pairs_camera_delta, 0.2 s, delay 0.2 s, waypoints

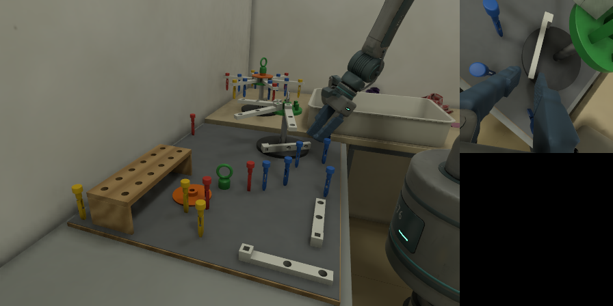R 271 -65 959, -52 77 37, -19 -53 83, 29. Base. Camera 409, 3 -91 -41

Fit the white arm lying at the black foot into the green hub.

position x=-5 y=+9 z=+4 | base forward=+1 left=+1 turn_left=+0.0
